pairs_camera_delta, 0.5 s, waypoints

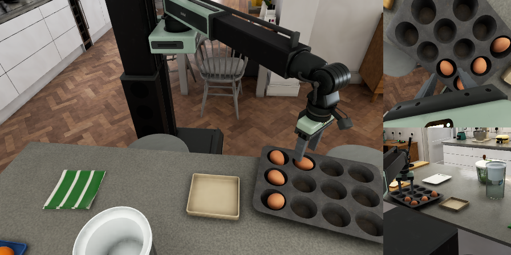R 355 74 762, 7 75 65, -81 43 -41, 62. Camera 1571, -7 -75 -65

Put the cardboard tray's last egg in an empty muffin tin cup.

position x=-4 y=-43 z=-38
